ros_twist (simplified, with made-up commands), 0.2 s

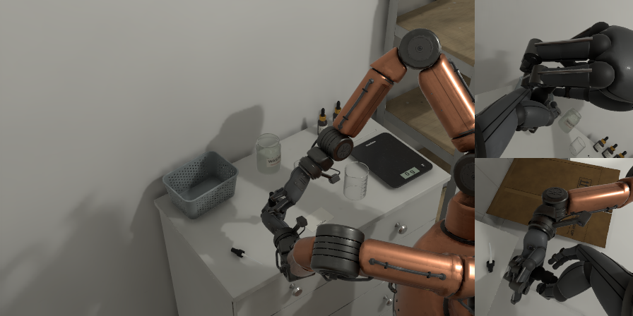R 522 -97 1058, 75 -1 -66, 5 100 4, 37, tips 12 14 104, 20 64 105, 5 65 105, -8 34 55. L 512 -153 1019, -17 -99 -1, -99 17 0, 0, tips 21 -54 89, 17 -34 56, 2 -30 52, -8 -29 48. Camera 318 1041 2218, 19 -73 -66, -98 -21 -5

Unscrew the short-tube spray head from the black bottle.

right_twist: {linear: {x: 0.005, y: -0.012, z: 0.003}, angular: {x: -0.01, y: -0.15, z: -0.13}}
right_gripper: {position: 0.037}
right_thumb: {thumb_x: 0.000, thumb_y: 0.000, thumb_z: 0.000}
right_index: {index_x: 0.000, index_y: 0.000, index_z: 0.000}
right_middle: {middle_x: 0.000, middle_y: 0.000, middle_z: 0.000}
right_ring: {ring_x: 0.000, ring_y: 0.000, ring_z: 0.000}
left_twist: {linear: {x: 0.000, y: 0.000, z: 0.000}, angular: {x: 0.00, y: 0.00, z: 0.00}}
left_gripper: {position: 0.000}
left_thumb: {thumb_x: 0.000, thumb_y: 0.000, thumb_z: 0.000}
left_index: {index_x: 0.000, index_y: 0.000, index_z: 0.000}
left_middle: {middle_x: 0.000, middle_y: 0.000, middle_z: 0.000}
left_ring: {ring_x: 0.000, ring_y: 0.000, ring_z: 0.000}
